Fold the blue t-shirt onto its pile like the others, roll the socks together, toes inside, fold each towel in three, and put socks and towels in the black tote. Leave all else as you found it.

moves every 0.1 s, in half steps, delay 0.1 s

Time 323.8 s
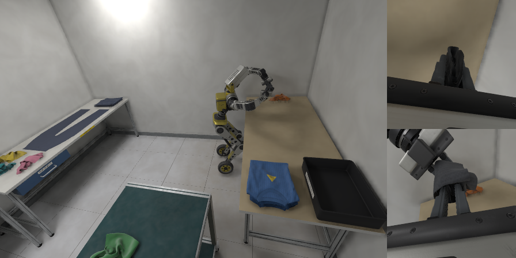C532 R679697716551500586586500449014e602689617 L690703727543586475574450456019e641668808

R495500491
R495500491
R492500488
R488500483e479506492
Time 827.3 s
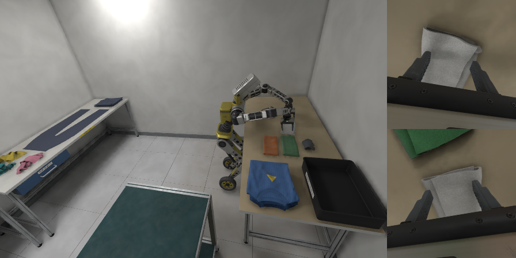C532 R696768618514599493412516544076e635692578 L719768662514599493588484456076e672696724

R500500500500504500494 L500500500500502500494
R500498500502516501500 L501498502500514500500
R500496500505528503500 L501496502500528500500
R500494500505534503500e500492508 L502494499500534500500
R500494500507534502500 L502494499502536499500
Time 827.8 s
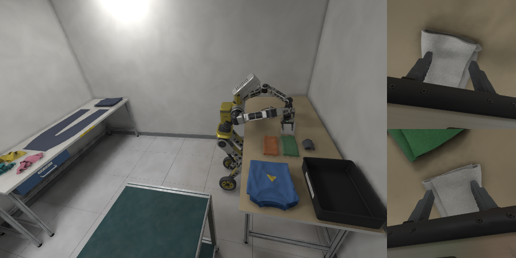C532 R696767618513599494417514554070e635692579 L719768662513599491583484447070e672697725

R500494500507534502500 L502494499502536499500
R500494500507536502500 L500494500501536502500
R501494502507536502500 L501494502501534502500
R502494499507534502500 L502496501500534500500
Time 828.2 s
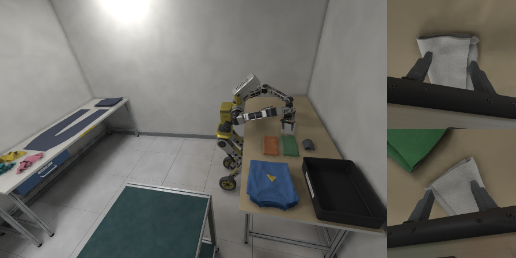C532 R696766618509599496434509574070e635691580 L720766662510599489566485426070e673698726

R502494499507534502500 L501496502502534499500
R500494500505534503500 L500494500502536499500
R501494502505534503500 L502492499500536500500
R501496502507534502500 L502496501500534500500
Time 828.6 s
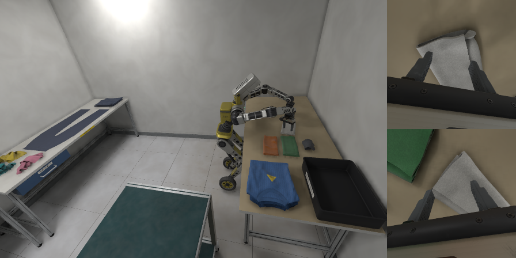C532 R696765618507600498455505589070e635690580 L720765662507599488544486411070e673699726

R502498499507536502500 L501500502500534500500
R502502499507536502500 L501502502500534500500
R500504500507534502500 L501504502502534501500
R500504500507534502500 L500504500502536501500
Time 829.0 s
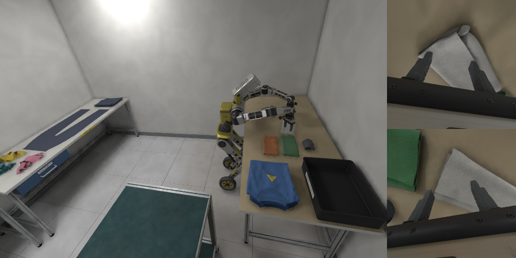C532 R697764618505600502480499598070e635691580 L720765663504599486520486403070e673701726

R500504500505534503500 L502504499500536500500
R502506501504534501500 L501506502500534500500
R502506501506534500500e499494502 L501506502500534500500e502498493
R500504500507536502500 L500504500500536500500
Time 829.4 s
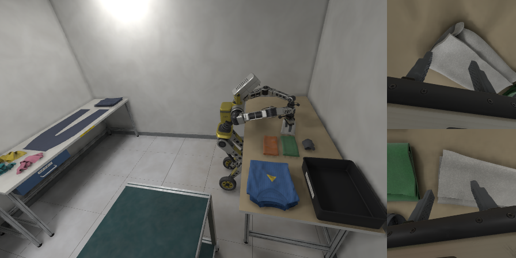C532 R697765619505600505506495600070e635691579 L720766663499599487494487401070e674703724

R502502501507536502500 L502502501502536499500
R502504501507534502500 L501504502502534499500
R502504499507534502500 L501504502500534500500
R500504500507532502500 L501504502500532500500
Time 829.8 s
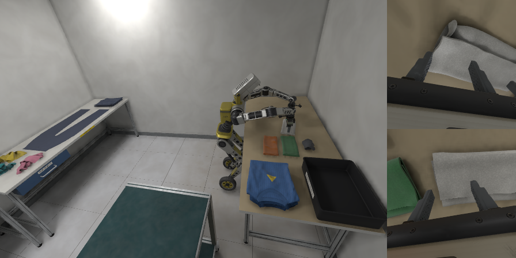C532 R697766619505599509532490594070e635690579 L720767663496599488468487406070e674703722

R501502502504520501500 L501504502500520500500
hold
hold
L500500500500500500500
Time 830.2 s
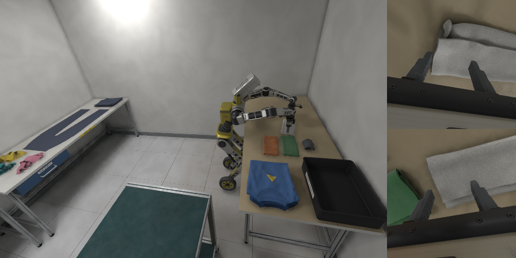C532 R697767619506599511546487588070e634690579 L721767664494599489454487412070e674704722

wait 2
R500508500 L501506502
R499514498 L499512502
R501518498 L497516505
R502518499 L497516505
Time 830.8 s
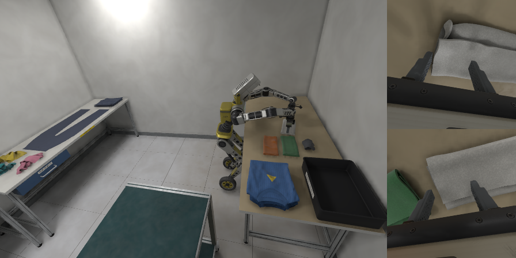C532 R697768619506599511546487588070e634691579 L720769664494599489454487412070e674705722

R500518500 L497516505
R499518498 L497516505
R500514500 L499514502
R500510500 L498512501
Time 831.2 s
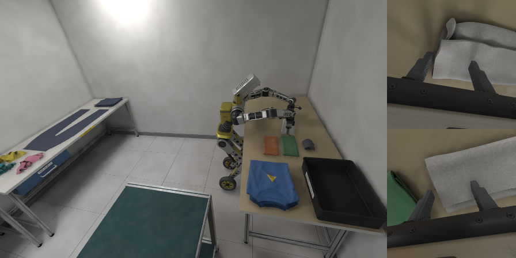C532 R697772618506599511546488588070e635693579 L720772665494599489454487412070e674706723

R501510502 L500510500
R498510501 L500508500
R501510502 L500508500
R500508500 L499508498
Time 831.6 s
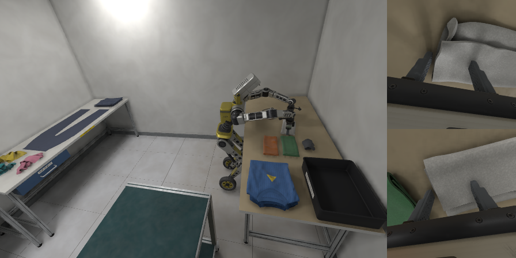C532 R697774619506599511546487588070e636694579 L720774665494599489454487412070e674708723

L500506500
hold
R500502500
hold
R500502500498500501497 L500502500500500500497
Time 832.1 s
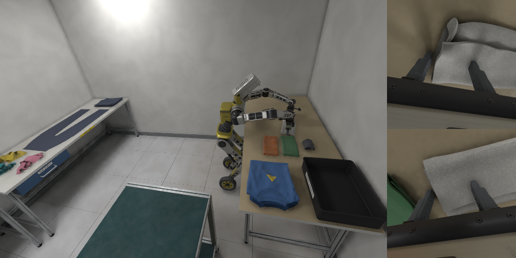C532 R697775619506599511546487588070e636695579 L720775665494599488454487412070e674708723

R501502504500500500500 L499502496500500500496
R504502505502500499500 L498502494499500502497
R504502507504500499497 L498500492
R504502507504500499500 L496500493496500501497
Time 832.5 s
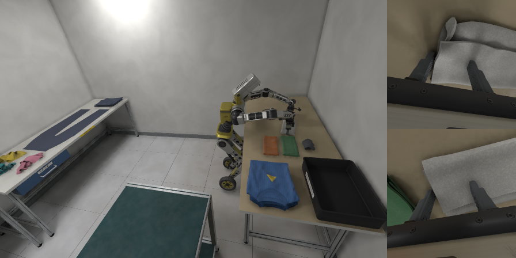C532 R698775619506599512546486588064e636695579 L719775664493599488454486412064e674708723

R502502508504500499497 L496500493496500501500
R504502507 L496502493497500503497
R504502505502500499497
R501502504 L499500498500500500497
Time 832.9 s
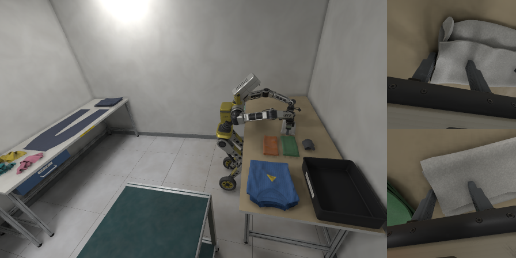C532 R698775621507599514546484587058e636695579 L718775663492599485454483413058e674709723

R500502500500500500497
L502502501500500500497
R500502500500500500497
L500502500500500500497
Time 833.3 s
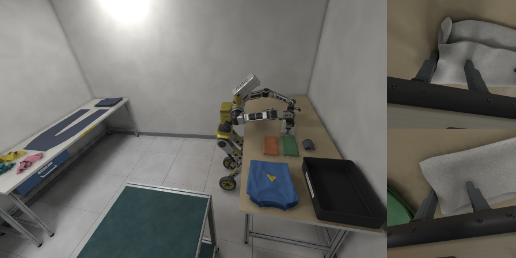C532 R699775621508599515546483587052e636696579 L719775663492599485454483413052e674709723

R499502498500500500497
hold
L500500500
R500502500498500501497 L500500500500500500497
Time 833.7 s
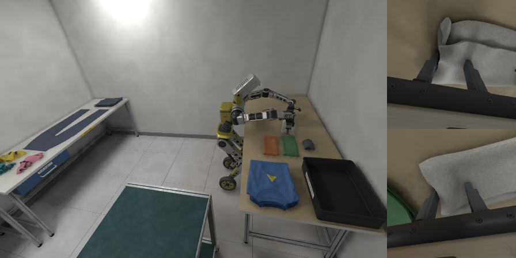C532 R699775621508599515546483587049e636696578 L718775663492599485454483413049e674709723

R501500502500500500500 L499500498
R501500504500500500497 L499502496498500501497
R504502505502500499500 L496502495
R504502507502500499497 L496502495498500501497
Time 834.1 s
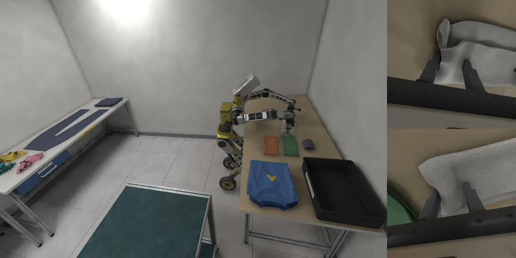C532 R699775621508598515546483587043e636695579 L718775662492598484454482413043e674709723

R504500507 L498500492498500501500
R502500508502500499497 L498500494499500502497
hold
R500502500500500500497 L499502498500500500497
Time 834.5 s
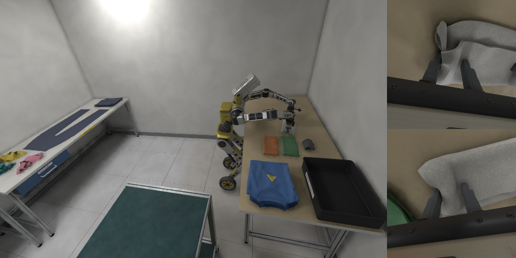C532 R699775623509598517546481587038e636696579 L718775661491598483454481413038e674709722

hold
R502502499500500500497 L500502500500500500497
R502502499500500500491 L500500500500500500491
R501500502 L499500498
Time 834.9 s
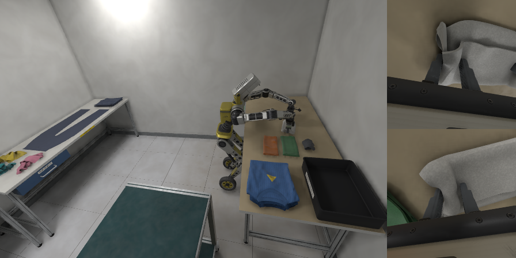C532 R699775623509598517546481587027e636696579 L717775661491598483454480413027e674709722

R501502504500500500491 L499502496500500500491
R504502505502500499500 L496502495498500501500
R504502505502500499491 L499502496498500501491
R504502505 L498502494
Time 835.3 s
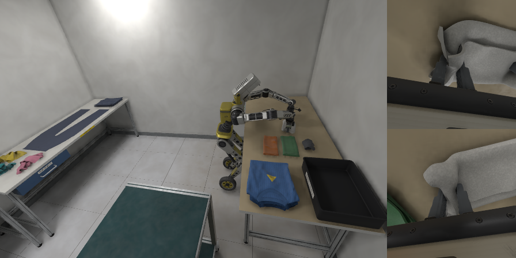C532 R700774624510598518545479587016e636696579 L717774660491598482454479413014e674709722

R503502503500500500493 L499504496500500500494
L499504496
hold
R502504499
R502504499500500500494 L500504500500500500495
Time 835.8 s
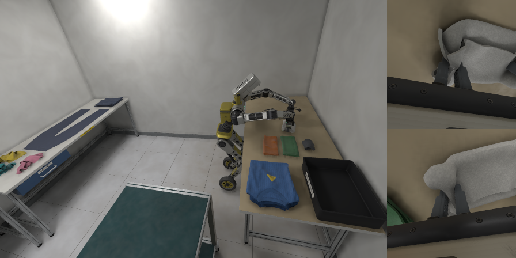C532 R700774625510598519545479587013e637696580 L716774659490598481455479413012e674709722

hold
L502506501
R500502500 L502504501
R500496500 L502498501
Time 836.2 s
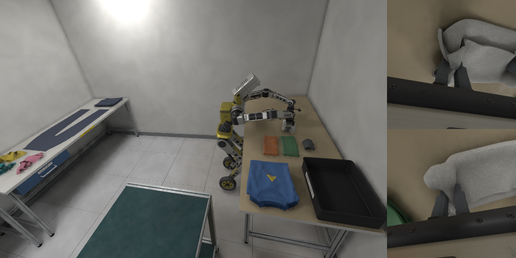C532 R700774625510598519545479587013e637696580 L716774659490598481455479413011e674709722

R501490498 L502492501
R501486498 L501488502
R499484498 L501486502
R499484498 L501484502
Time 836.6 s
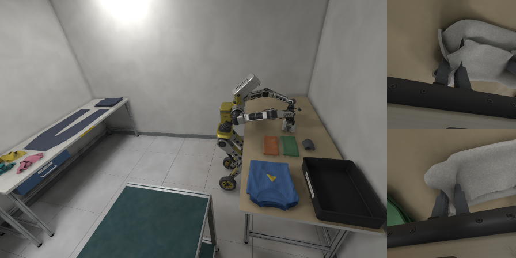C532 R701772625510598519545479587013e636696580 L716772659490598481455479413011e674708723

R499484498 L501482502
R496478501 L498478501
R492470502 L494472502
R492468502 L493468504
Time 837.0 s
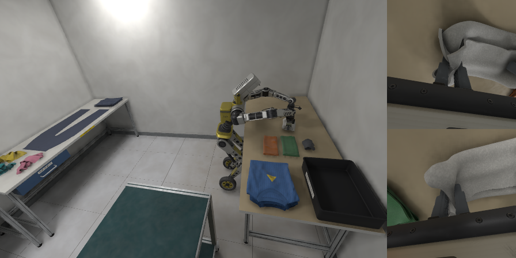C532 R700768625510598519545479587013e636693579 L716768659490598481455479413011e674707723

R492468502 L493468504
R490468501 L492468502
R490468501 L490468503
R490468501 L490468503
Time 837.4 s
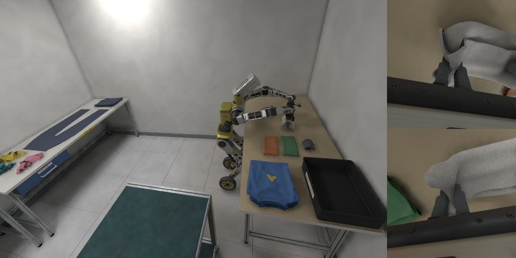C532 R698761626510598519545479587013e634689578 L714761659490598481455479413011e674703725

R492472502 L493470504
R496482501 L497482503
R498494501
L500500500
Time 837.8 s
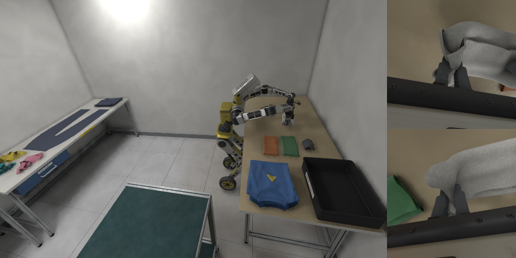C532 R697756626510598519545479587013e632686578 L713756660490598481455479413011e673700726

hold
R498498499 L500498500
R494484494498496499500 L493484498500498500500
R489468491498494499500 L486470494499494498500
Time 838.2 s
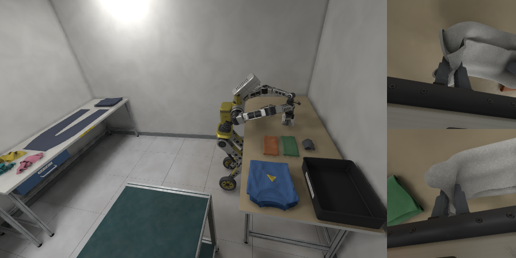C532 R697756626510598519545479587013e632686578 L713756660490598481455479413011e673700726

R484460490499494496500 L481462493499494496500
R484462488499494496500e480474489 L481462493499494496500
R486462488498492499500 L481462493499492496500
R486462490498492499500 L481460493499492496500
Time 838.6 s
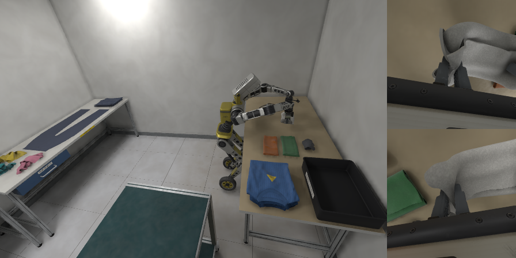C532 R694747624512598518540479589013e628681575 L709748658493598480458479412011e672696728

R484460490498492499500 L481460493499492498500
R484462488499492496500 L481462493499492498500
R486466488499492496500 L481466493499492496492
R489468485499492496500 L481468491501492496500e490472503
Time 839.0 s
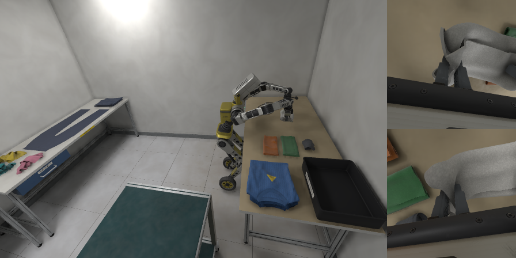C532 R691739621513597518535479591012e624677572 L705740656497598478463478410011e670692730

R489470485497492497500 L481470491501492496500
R489470485497492497500 L480470489499492496500
R489470485497492497500 L481470491498492494500
R489470485499492496500 L481470491499492496500
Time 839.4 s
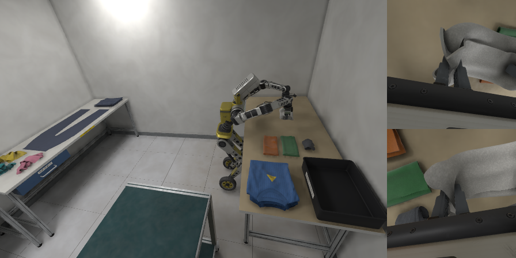C532 R688733618515597517530479593012e620675570 L700733654501597477467479408010e668687731

R487470485499492496500 L480468489499492496500
R489470485497492497500 L480470489501490496500
R489470485496492495500 L481470491501490496500
R490472486497492497500 L481472491499492496500
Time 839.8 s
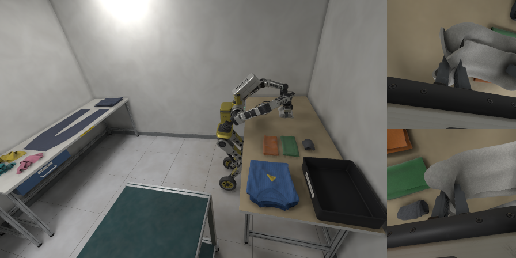C532 R686726615517597517524479595012e616673567 L696727651506597477472479406010e667683731

R493482490499494498500 L488482495
L496494499
hold
hold
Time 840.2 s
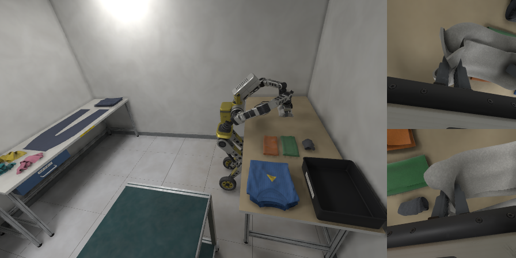C532 R685723614518597518521479595012e614672565 L694723650508597476473479406010e665681731

B499500500
B493500500
B481500500
B467500500
B455500500
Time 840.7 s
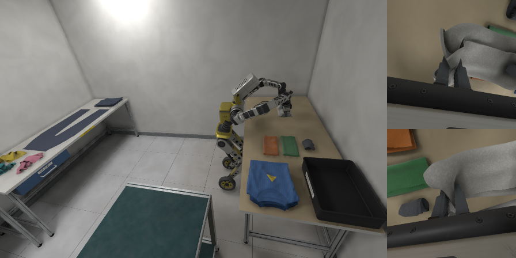C532 R682723615518597518521479595012e611672566 L691724651507597476473479406010e662681731

B446500500
B440500500
B437500500
B438500500
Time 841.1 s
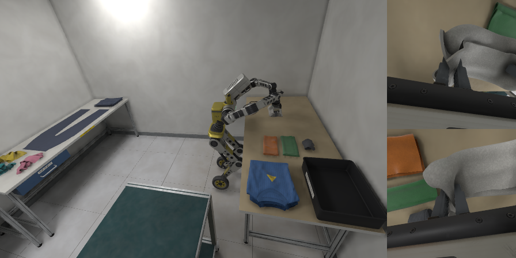C532 R660723621518597518521479595012e589672572 L669724657507597476473479406010e641681737

B443500500
B450500500
B460500500
B472500500
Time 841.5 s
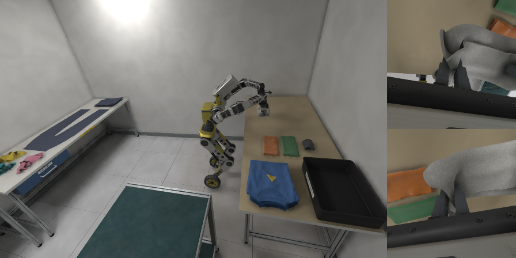C532 R636723628518597517521479596012e565672579 L645723664508597476473479406010e617681744

B486500500
B497500498
B502500492
B501500484
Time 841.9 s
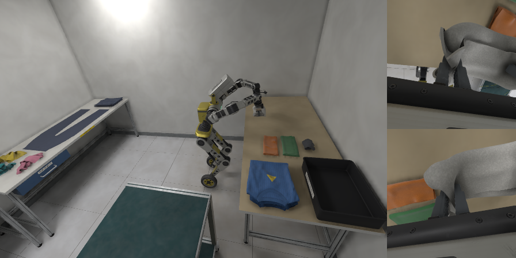C532 R628723629519597517521479595012e557672581 L637723666508597476473479406010e609681746

B500500476
B499500469
B499500461
L500500500 B499500454
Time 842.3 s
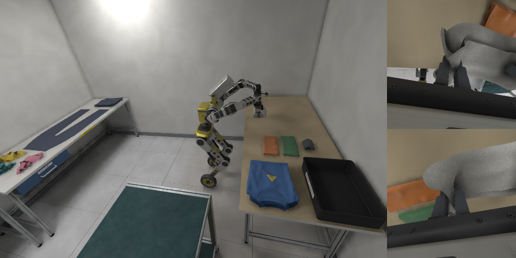C532 R625723622519597516527479594012e551672578 L637723658506597475467479408010e614681740

R499500496 B500500447
B500500441
L502502499 B500500436
B500500431
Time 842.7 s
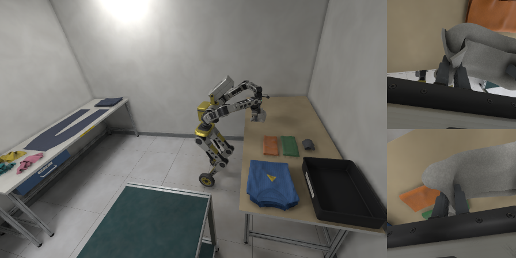C532 R614723606522597513541479589012e534672574 L631723639502597475454479414010e621680724

R499502498498502501500 L500500500 B500500427
R499502496 B500500423
B500500420
B500500418
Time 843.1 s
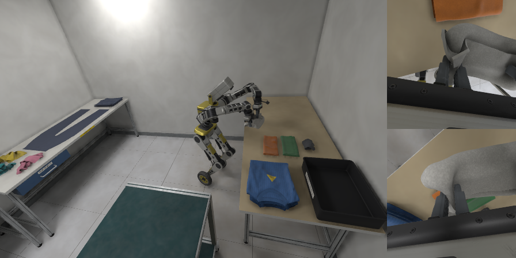C532 R596723587524597507559479578012e511672573 L620723615497597475437479426010e628680700

B500500417
B500500416
L501500502499502498500 B500500416
B500500417
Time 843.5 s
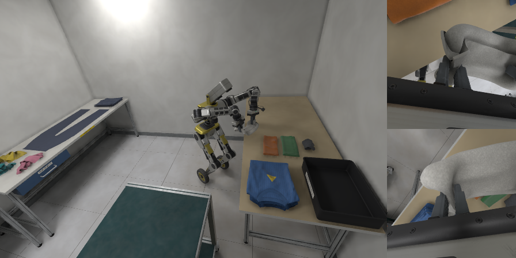C532 R569723570525597501577479561012e484672578 L600723592491597477420479444010e629680672

B500500419
B500500421
B500500425
B500500429
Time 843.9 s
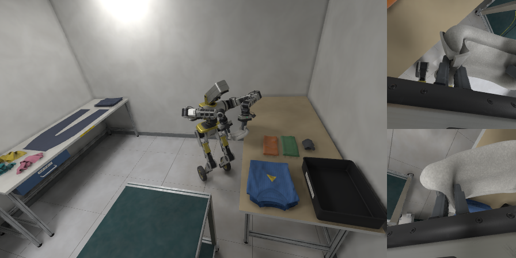C532 R541723561525597495589479540012e460672589 L576723575486597479409479465010e624680645

B500500433
B500500438
R500500500 B500500444
B500500451
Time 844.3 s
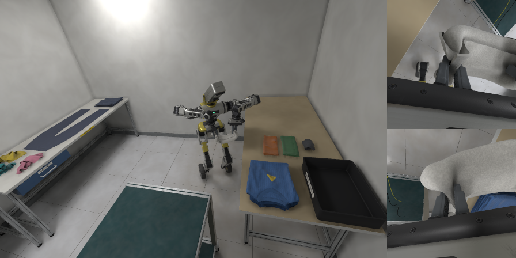C532 R516723558523597490595479521012e442672603 L553723565482597483403479484010e614680624

B500500457
R500500500 L504502501 B500500464
B500500472
B500500480
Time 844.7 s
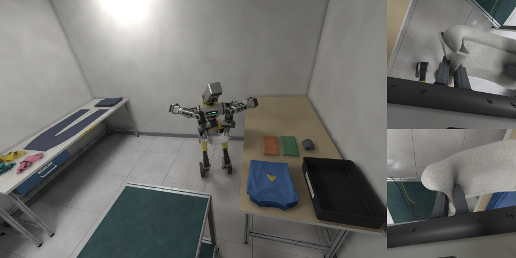C532 R499723560522597487597479508012e433672614 L537723562480597485402479498010e606680612

R500500500 B500500488
R502500499 L504500501
hold
hold
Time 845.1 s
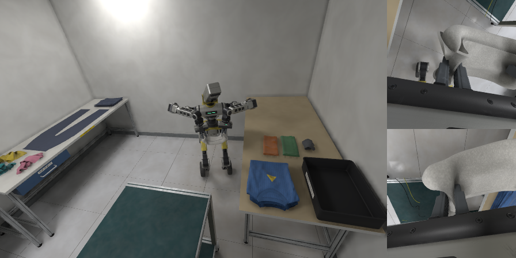C532 R495723561521597486598479504012e430672617 L532723561479597486402479502010e603681609

R498500501500500500500
L500500500
hold
hold
